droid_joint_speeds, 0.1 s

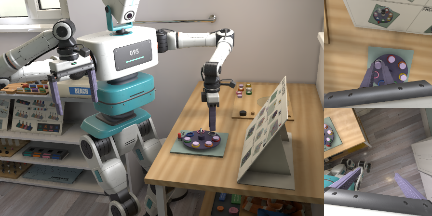R joints 169 83 -129 128 -59 115 -131, 262 -359 304, 0 0 -100, 0 -100 0, 128. L joints 91 42 -101 109 -93 80 -69, 425 170 63, -1 0 -100, 69 -72 0, 24. Torso joints 334. Base. Camera 1286 -889 748, -68 61 -40, 69 72 -7

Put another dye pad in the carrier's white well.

[0.00, 0.01, 0.00, 0.00, 0.00, 0.01, 0.00, 0.00, -0.02, -0.05, -0.01, -0.03, -0.02, -0.01, 0.02, 0.88, 0.000, 0.000, 0.000, 0.00]
